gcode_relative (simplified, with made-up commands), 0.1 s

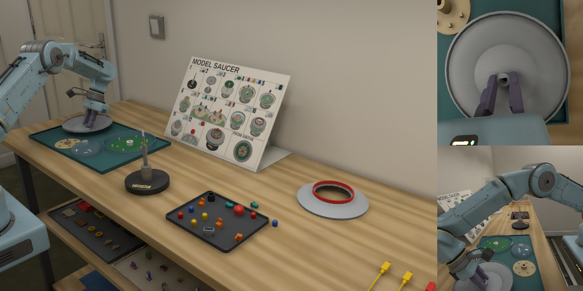R 553 320 27, -50 -3 -87, -8 100 0, 21. Base. Camera -129 -993 552, 67 62 -41, 68 -73 0

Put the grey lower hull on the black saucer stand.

G91 G1 X-0.7 Y-0.7 Z5.8 A0.0 B0.0 C0.0 S0.0
